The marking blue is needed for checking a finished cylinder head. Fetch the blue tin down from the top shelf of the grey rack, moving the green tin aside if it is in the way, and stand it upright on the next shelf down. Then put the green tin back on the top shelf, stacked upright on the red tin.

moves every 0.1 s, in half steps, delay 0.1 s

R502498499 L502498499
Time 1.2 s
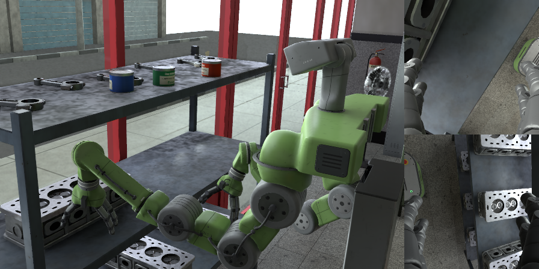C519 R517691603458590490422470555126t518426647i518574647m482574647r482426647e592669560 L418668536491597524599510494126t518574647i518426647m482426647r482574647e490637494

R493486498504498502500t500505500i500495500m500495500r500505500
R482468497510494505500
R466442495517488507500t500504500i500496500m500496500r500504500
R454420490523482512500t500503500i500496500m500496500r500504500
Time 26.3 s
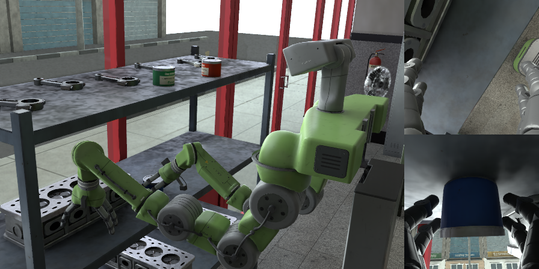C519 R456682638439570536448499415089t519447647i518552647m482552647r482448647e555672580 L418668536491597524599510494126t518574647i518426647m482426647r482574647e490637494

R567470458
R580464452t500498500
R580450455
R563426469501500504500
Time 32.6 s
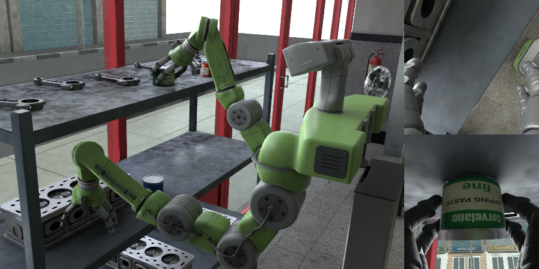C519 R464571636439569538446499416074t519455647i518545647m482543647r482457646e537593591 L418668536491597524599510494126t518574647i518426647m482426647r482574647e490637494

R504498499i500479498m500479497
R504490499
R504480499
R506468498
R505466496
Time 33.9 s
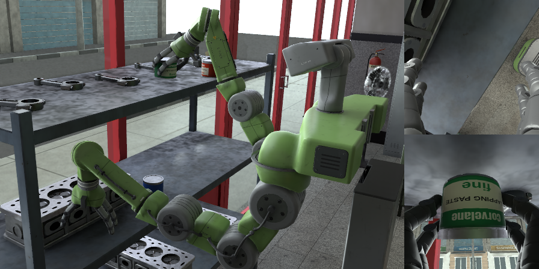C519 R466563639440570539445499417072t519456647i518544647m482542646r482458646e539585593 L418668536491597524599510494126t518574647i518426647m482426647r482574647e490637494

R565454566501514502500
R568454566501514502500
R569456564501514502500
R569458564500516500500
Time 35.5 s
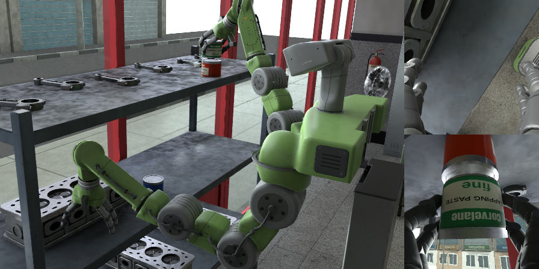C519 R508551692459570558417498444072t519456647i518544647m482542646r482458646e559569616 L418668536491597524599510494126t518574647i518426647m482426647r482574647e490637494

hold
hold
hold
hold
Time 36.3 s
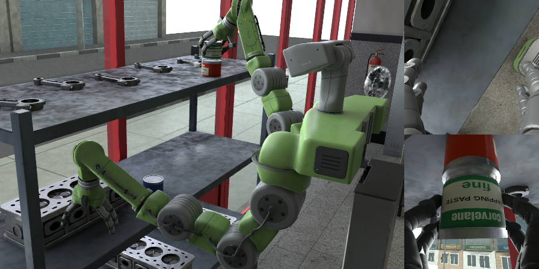C519 R508551692459570559417499444072t519456647i518544647m482542646r482458646e559569615 L418668536491597524599510494126t518574647i518426647m482426647r482574647e490637494

hold
hold
R505500493497500500500
R506504492
R506506492497500500500
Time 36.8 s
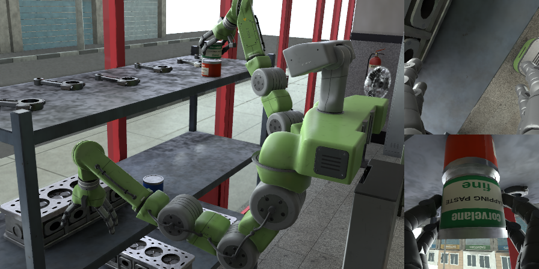C519 R508552692459570559417498444072t519456647i518544647m482542646r482458646e559569615 L418668536491597524599510494126t518574647i518426647m482426647r482574647e490637494

R505506490
R503504492
hold
R503498495
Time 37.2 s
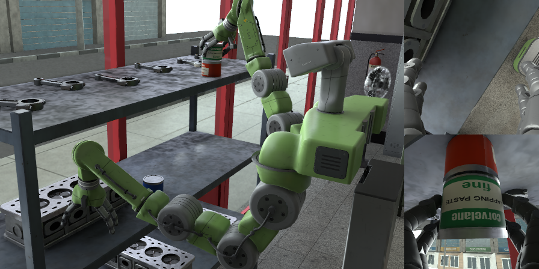C519 R509553691460571558417498444072t519456647i518544647m482542646r482458646e559570615 L418668536491597524599510494126t518574647i518426647m482426647r482574647e490637494

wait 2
R503498495t500507499i500489499m500490499r500511499
Rt500501500i500500501m500500501r500500501
Rt500499500i500501500m500501500r500499500
Rt500498500i500501500m500501500r500499500
Rt500498500i500501500m500501500r500498500
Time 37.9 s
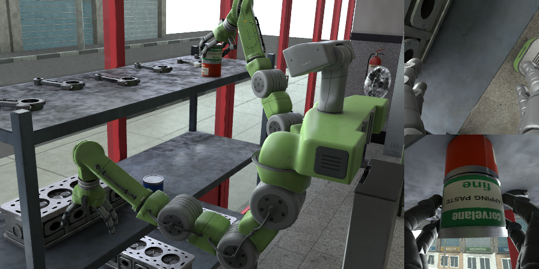C519 R509554691460571558417498444076t519454647i518546647m482544647r482456647e559571616 L418668536491597524599510494126t518574647i518426647m482426647r482574647e490637494

Rt500497500i500502500m500502500r500498500
Rt500496500i500504500m500504500r500496500
Rt500498500i500502500r500497500
R502500496m500504500r500497500
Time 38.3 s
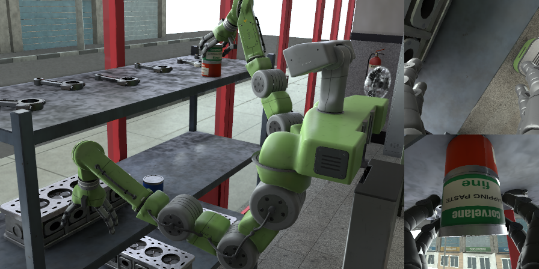C519 R509553691460571558417498444082t519450647i518549647m482546647r482453647e559570616 L418668536491597524599510494126t518574647i518426647m482426647r482574647e490637494

Rm500502500
R503496492t500496500i500505500m500506500r500494500
R510490484t499490500i500510500m500511500r500489500
R519480470t499485500i500515500m500515500r500484500
R528468459t500486500i500517499m500517499r500483499
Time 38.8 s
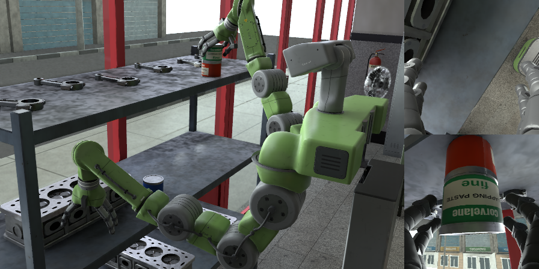C519 R510552690460571558417498444096t519444647i518556647m482556647r482445647e559570615 L418668536491597524599510494126t518574647i518426647m482426647r482574647e490637494

R539458447t500490500
R545452439t500493500
R546454437500500500500i500502500m500502500r500498500
R540458442t500499500
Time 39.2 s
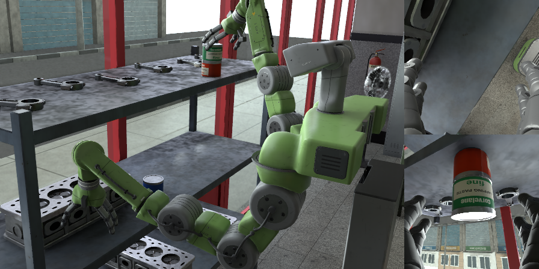C519 R518544679459571558417498444124t518430647i518570646m482570646r482431646e563567610 L418668536491597524599510494126t518574647i518426647m482426647r482574647e490637494

R532470454500500500500t500501500
R522480465
R514488477500500500500
hold
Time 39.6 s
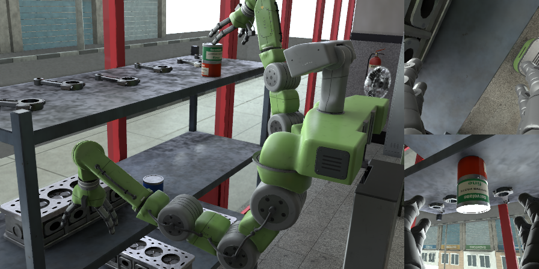C519 R524538671459570558417498444124t518430647i518570647m482570647r482430646e567563604 L418668536491597524599510494126t518574647i518426647m482426647r482574647e490637494

hold
hold
R505498496
hold
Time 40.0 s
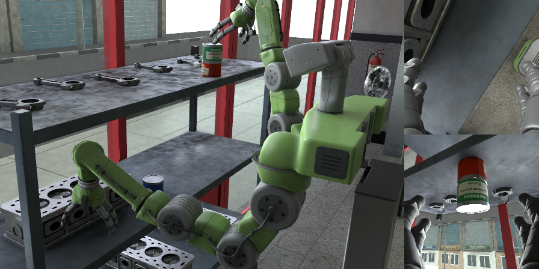C519 R524538670459570558417498444124t518430647i518570647m482570647r482430647e568562603 L418668536491597524599510494126t518574647i518426647m482426647r482574647e490637494

hold
hold
hold
hold
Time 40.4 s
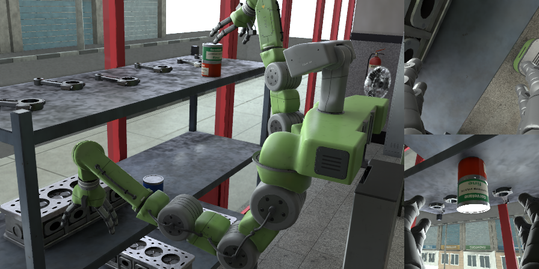C519 R524538670459570558417498444124t518430647i518570647m482570647r482430647e568562603 L418668536491597524599510494126t518574647i518426647m482426647r482574647e490637494

hold
hold
hold
hold
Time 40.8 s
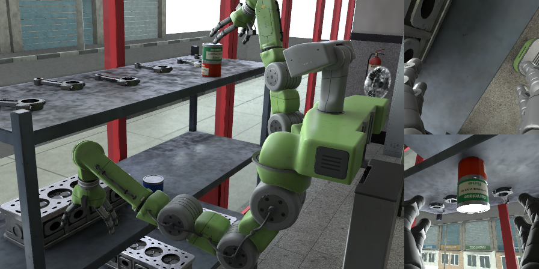C519 R524538670459570558417498444124t518430647i518570647m482570647r482430647e568562603 L418668536491597524599510494126t518574647i518426647m482426647r482574647e490637494

done
